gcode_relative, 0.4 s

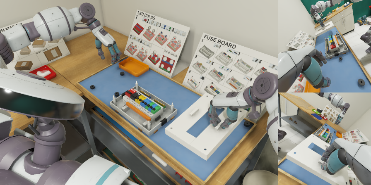R 596 -368 158, 1 0 -100, 31 95 0, 6, tips 21 45 153, 33 71 155, 9 71 154. L 805 267 171, 1 0 -100, 7 100 0, 56, tips 21 -19 153, 34 -96 154, 9 -96 154. Camera -44 -398 824, 66 38 -65, 46 -89 -6

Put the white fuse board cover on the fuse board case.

T1 G91 G1 X2.9 Y60.8 Z13.2 A0.3 B-0.4 C-14.7 S0.0
T2 G91 G1 X0.0 Y0.0 Z0.0 A0.0 B0.0 C0.0 S56.3
